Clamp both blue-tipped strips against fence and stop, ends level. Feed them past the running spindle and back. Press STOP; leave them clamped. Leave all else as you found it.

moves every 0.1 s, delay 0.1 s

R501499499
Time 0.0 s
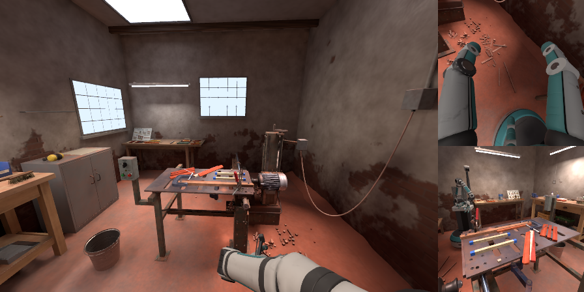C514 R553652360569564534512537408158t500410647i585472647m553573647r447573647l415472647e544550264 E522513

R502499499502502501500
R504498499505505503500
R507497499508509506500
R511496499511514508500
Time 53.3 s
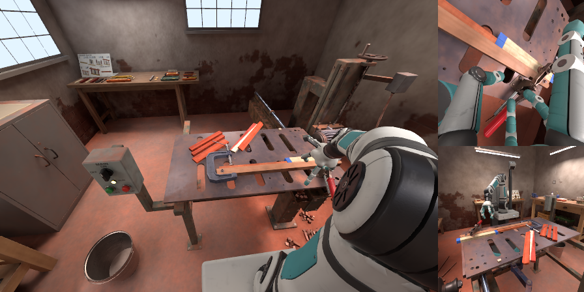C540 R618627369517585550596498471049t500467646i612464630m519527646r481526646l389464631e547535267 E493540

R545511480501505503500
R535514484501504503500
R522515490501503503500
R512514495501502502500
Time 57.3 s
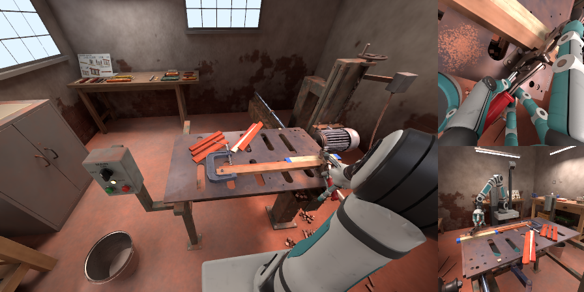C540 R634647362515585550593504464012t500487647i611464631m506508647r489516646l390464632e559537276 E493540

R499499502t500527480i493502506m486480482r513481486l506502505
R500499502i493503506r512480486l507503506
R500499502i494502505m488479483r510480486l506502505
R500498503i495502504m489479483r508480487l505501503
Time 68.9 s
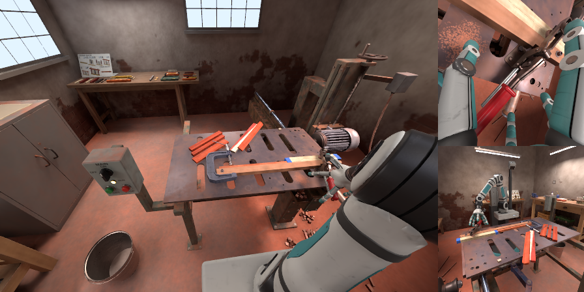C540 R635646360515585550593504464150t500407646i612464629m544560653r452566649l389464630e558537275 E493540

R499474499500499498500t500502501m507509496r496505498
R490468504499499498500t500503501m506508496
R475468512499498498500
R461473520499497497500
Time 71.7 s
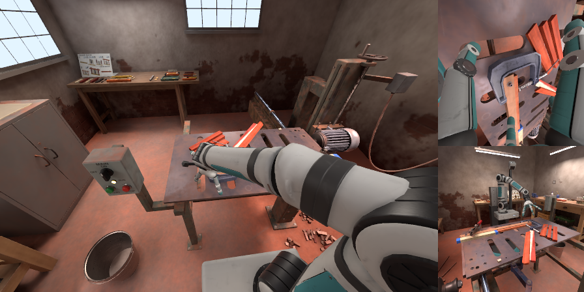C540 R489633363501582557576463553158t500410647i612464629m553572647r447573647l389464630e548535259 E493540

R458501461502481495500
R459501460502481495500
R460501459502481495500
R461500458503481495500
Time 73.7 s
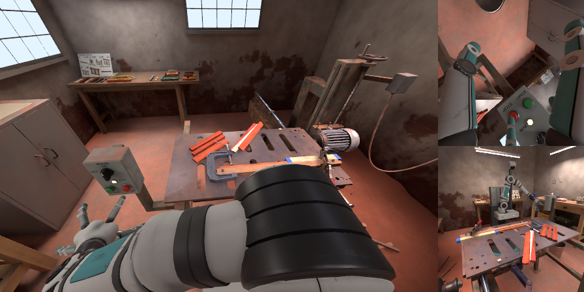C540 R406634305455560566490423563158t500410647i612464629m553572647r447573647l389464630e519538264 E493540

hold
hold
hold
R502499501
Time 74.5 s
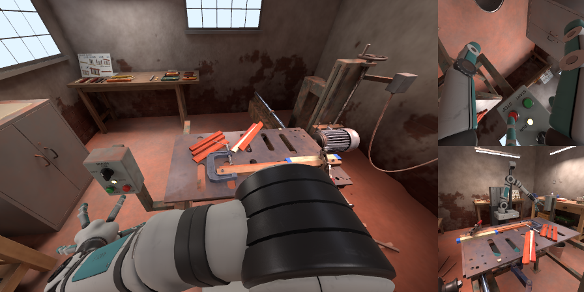C540 R406634305455560566490423563158t500410647i612464629m553572647r447573647l389464630e519538264 E493540

hold
hold
R500499506
R500499512
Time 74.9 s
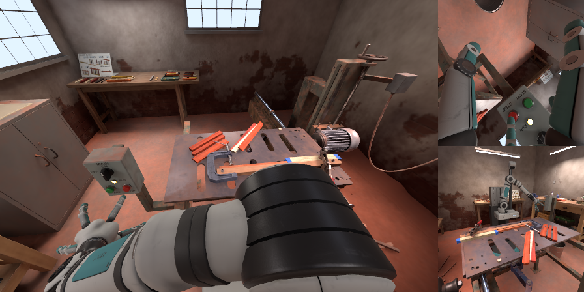C540 R406634305455560566490423563158t500410647i612464629m553572647r447573647l389464630e519538264 E493540

R500499514
R500499512
R500499510
R500499508
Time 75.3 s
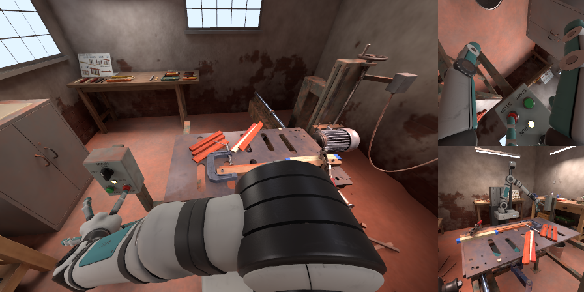C540 R406633311455560566490423563158t500410647i612464629m553572647r447573647l389464630e518539265 E493540

R500499506
R500500503
R501500496r500502499
R502500489r500504498
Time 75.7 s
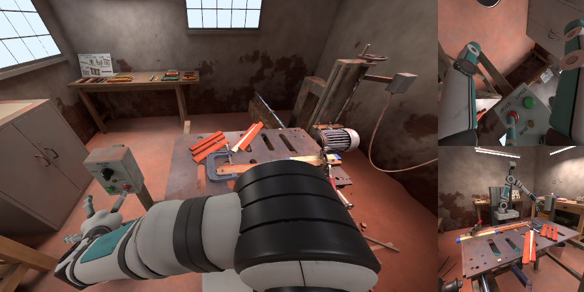C540 R406633311455560567491423563158t500410647i612464629m553572647r447572647l389464630e518539265 E493540

R502500486r500504498
R502499486r500501500
R502499491r500499501
Rr500498501
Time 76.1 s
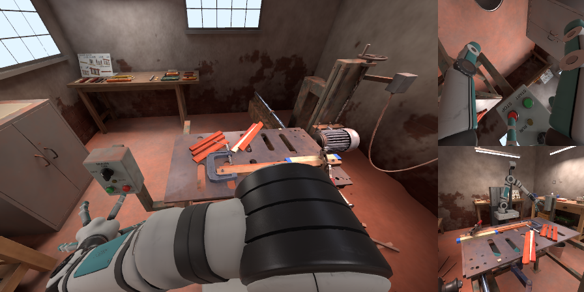C540 R406633306455560566490423563158t500410647i612464629m553572647r447575646l389464630e519538264 E493540

hold
R501499500
hold
hold
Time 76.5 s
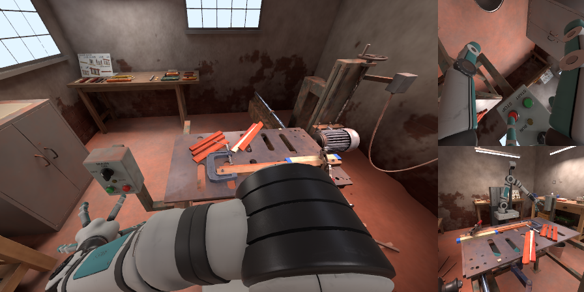C540 R406633306455560566490423563158t500410647i612464629m553572647r447573647l389464630e519538264 E493540

hold
hold
hold
hold
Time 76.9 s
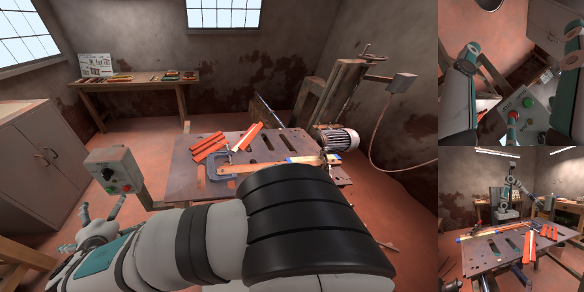C540 R406633306455560566490423563158t500410647i612464629m553572647r447573647l389464630e519538264 E493540

hold
hold
hold
hold
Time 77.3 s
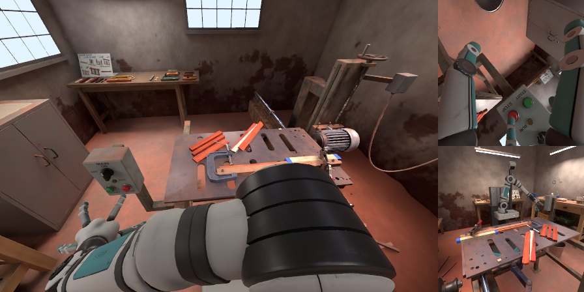C540 R406633306455560566490423563158t500410647i612464629m553572647r447573647l389464630e519538264 E493540

hold
hold
hold
hold
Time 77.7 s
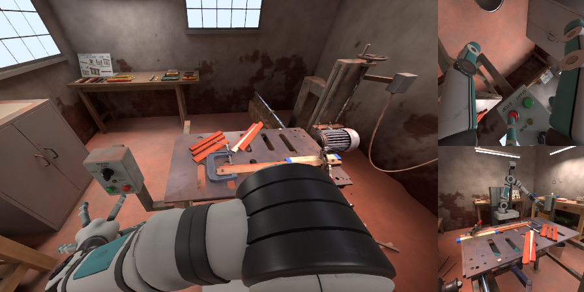C540 R406633306455560566490423563158t500410647i612464629m553572647r447573647l389464630e519538264 E493540

hold
R507496496498501500500l500500501
R514492492496501499500
R521488487494501499500l499500500
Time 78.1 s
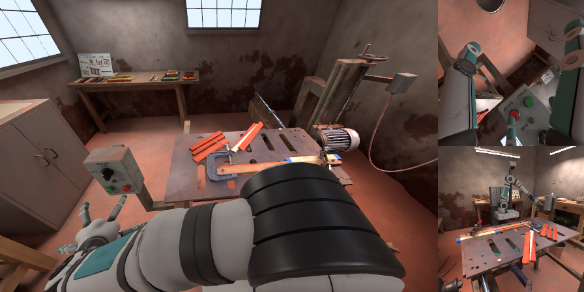C540 R408633305455562565491425565158t500410647i612464629m553572647r447573647l388464629e520538264 E493540

R526486483493502499500
R530484481492503498500
R531483481491502498500
R530484482491502498500
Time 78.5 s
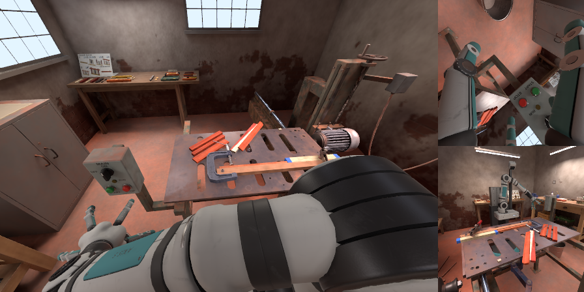C540 R419627297458569559491432573158t500410647i612464629m553572647r447573647l387464629e533535263 E493540

R528486484492502498500
R521488487494502498500
R515492491496501499500
R507496495497501499500
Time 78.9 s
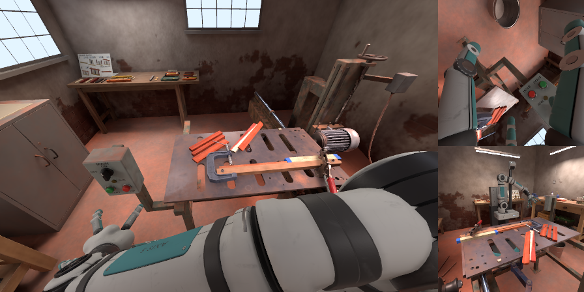C540 R430621290461576552491441580158t500410647i612464629m553572647r447573647l387464629e548535264 E493540

R503498499
hold
hold
hold
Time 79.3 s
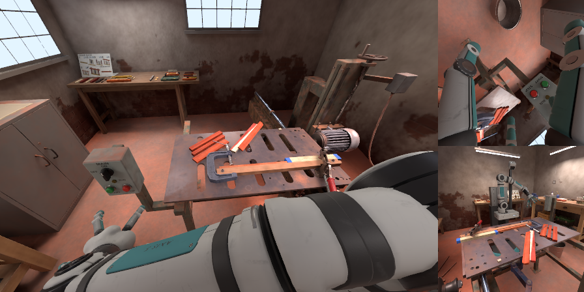C540 R430621290462577552491442581158t500410647i612464629m553572647r447573647l387464629e549535264 E493540

hold
hold
hold
hold
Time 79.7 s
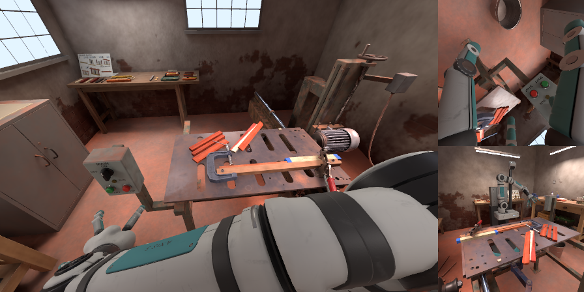C540 R430621290462577552491442581158t500410647i612464629m553572647r447573647l387464629e549535264 E493540

hold
hold
hold
hold
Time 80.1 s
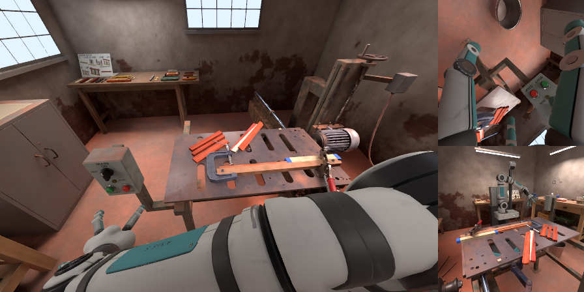C540 R430621290462577552491442581158t500410647i612464629m553572647r447573647l387464629e549535264 E493540

hold
hold
hold
hold
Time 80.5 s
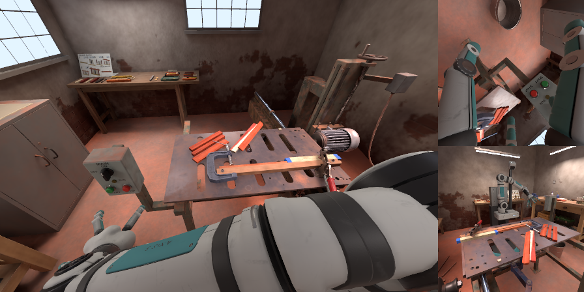C540 R430621290462577552491442581158t500410647i612464629m553572647r447573647l387464629e549535264 E493540

hold
hold
hold
hold
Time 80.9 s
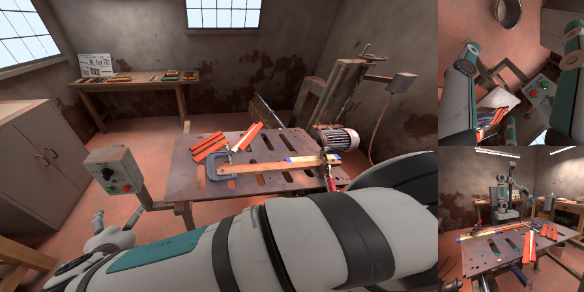C540 R430621290462577552491442581158t500410647i612464629m553572647r447573647l387464629e549535264 E493540

hold
hold
hold
hold
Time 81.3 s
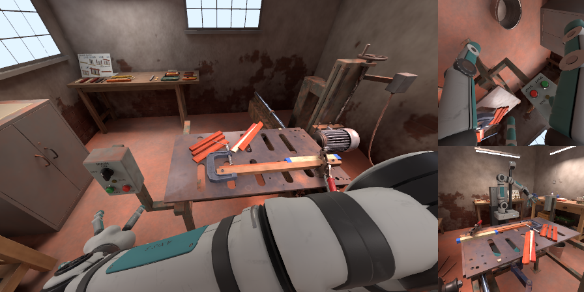C540 R430621290462577552491442581158t500410647i612464629m553572647r447573647l387464629e549535264 E493540

hold
hold
hold
hold
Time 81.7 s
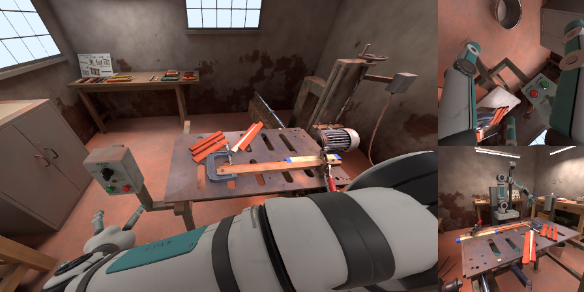C540 R430621290462577552491442581158t500410647i612464629m553572647r447573647l387464629e549535264 E493540

hold
hold
hold
hold
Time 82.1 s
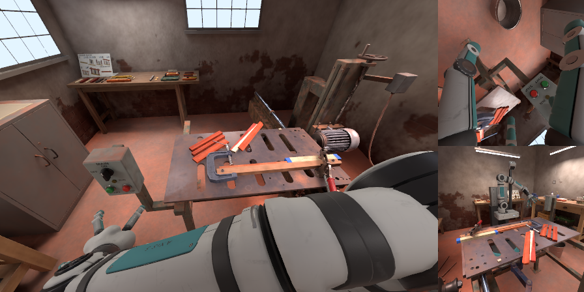C540 R430621290462577552491442581158t500410647i612464629m553572647r447573647l387464629e549535264 E493540

hold
hold
hold
hold
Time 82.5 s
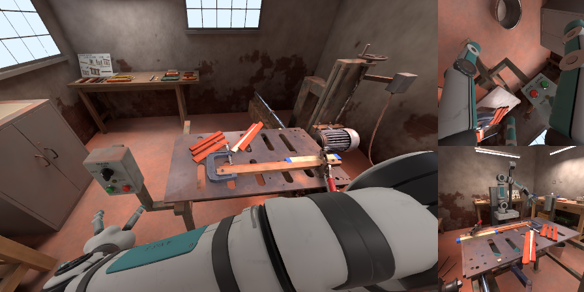C540 R430621290462577552491442581158t500410647i612464629m553572647r447573647l387464629e549535264 E493540

hold
hold
hold
hold
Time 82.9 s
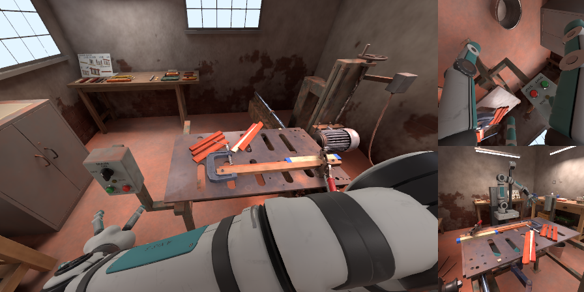C540 R430621290462577552491442581158t500410647i612464629m553572647r447573647l387464629e549535264 E493540

hold
hold
hold
hold
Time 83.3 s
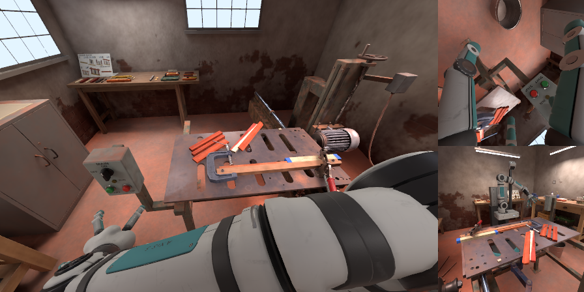C540 R430621290462577552491442581158t500410647i612464629m553572647r447573647l387464629e549535264 E493540

hold
hold
hold
hold
